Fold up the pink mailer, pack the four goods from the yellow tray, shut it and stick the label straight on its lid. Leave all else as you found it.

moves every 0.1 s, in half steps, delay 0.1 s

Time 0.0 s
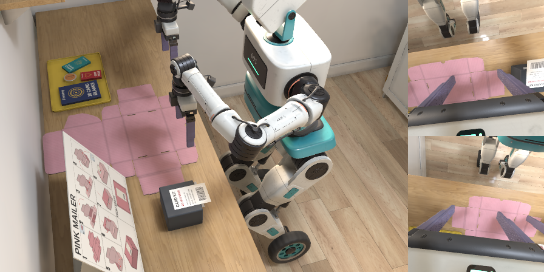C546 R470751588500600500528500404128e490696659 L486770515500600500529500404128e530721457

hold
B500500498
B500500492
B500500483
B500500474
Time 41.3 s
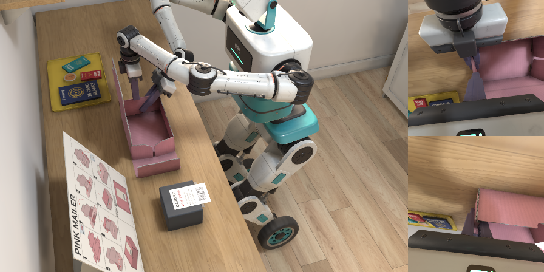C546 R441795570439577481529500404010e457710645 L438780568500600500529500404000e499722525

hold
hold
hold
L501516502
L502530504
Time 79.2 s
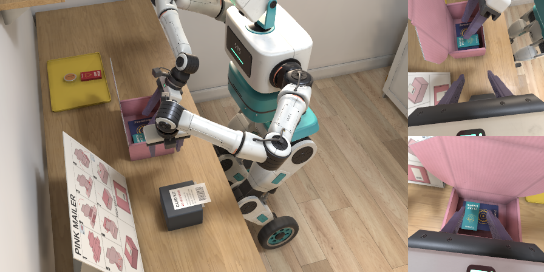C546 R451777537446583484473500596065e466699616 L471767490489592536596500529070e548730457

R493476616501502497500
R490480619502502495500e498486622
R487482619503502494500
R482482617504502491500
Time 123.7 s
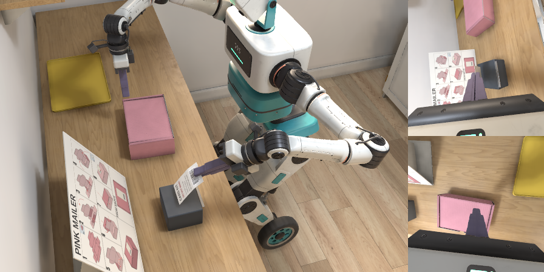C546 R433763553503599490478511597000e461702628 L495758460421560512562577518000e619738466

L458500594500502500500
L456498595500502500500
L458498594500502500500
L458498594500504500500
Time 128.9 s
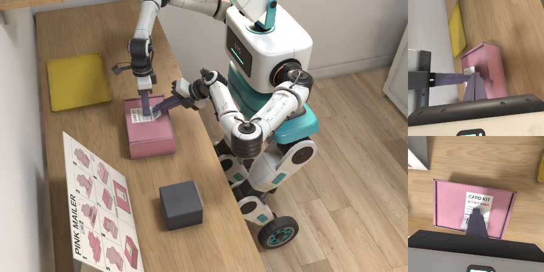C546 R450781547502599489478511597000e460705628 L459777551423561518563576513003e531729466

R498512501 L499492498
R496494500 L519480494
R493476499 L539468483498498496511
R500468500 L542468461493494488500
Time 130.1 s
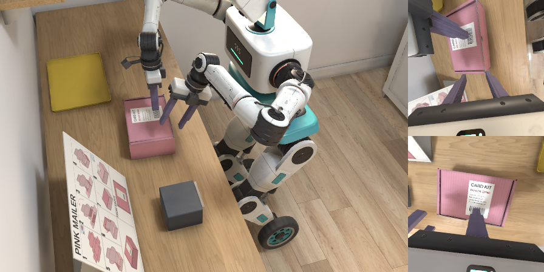C546 R458777549502599490478511597000e461701631 L474767519457590493588543519059e544712462

R503534501
R502520499
hold
hold
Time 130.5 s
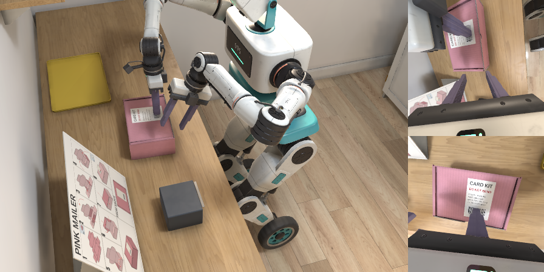C546 R459782549502599489478511597000e461703631 L474767518458591492589542519059e544711462

hold
L497502499
hold
hold
L499502498
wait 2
R500498500
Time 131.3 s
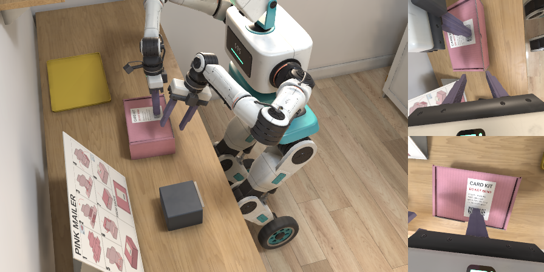C546 R459782549501599490478510597000e461703630 L474767518458591492589542519059e544711462

R498478501501500497523
R490450510
R481428519500500500540e511468524 L500498500
R474422523500500500540
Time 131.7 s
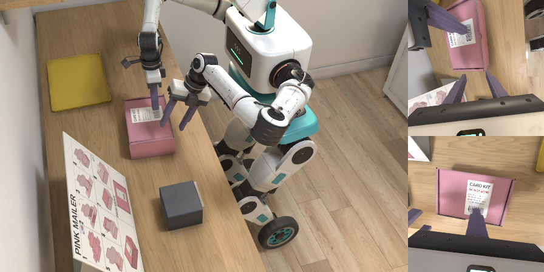C546 R458774551502599490479510597008e461701632 L474767518459591492589542519059e544712462

R472422524500500500540
R471422527500500500530
R475426525
R485456515
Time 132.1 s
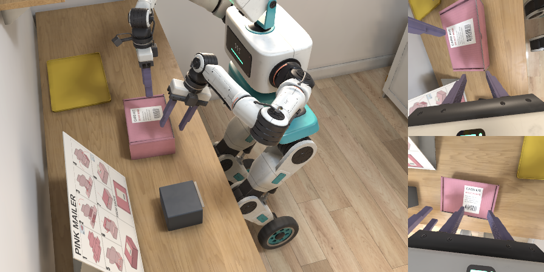C546 R452757557502599490479511597070e464695637 L474767518459591492589542519059e544711462

R495486503
hold
R500502500
hold
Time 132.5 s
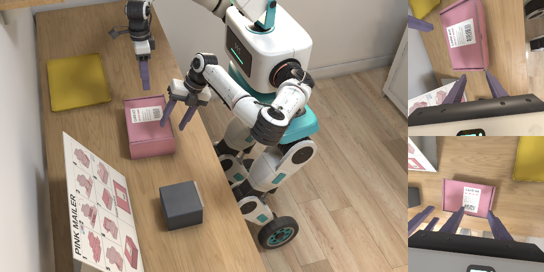C546 R450753557502599490479510597070e465694637 L474767518459591492589542519059e544711462

hold
hold
hold
hold
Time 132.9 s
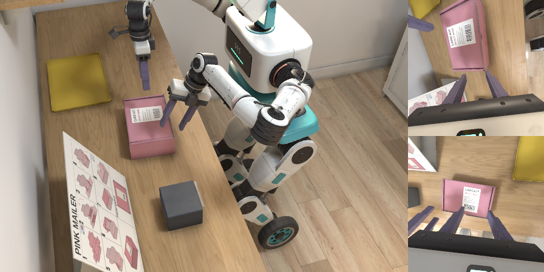C546 R450753558502599490479510597070e465694638 L474767518459591492589542519059e544711462

hold
hold
hold
hold
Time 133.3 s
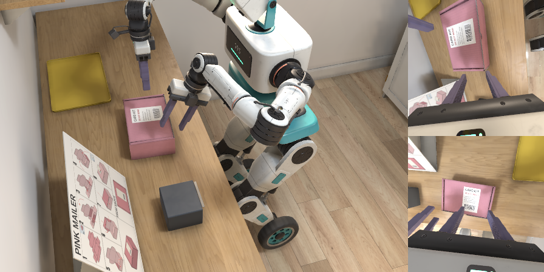C546 R450753558502599490479510597070e465694638 L474767518459591492589542519059e544711462

done
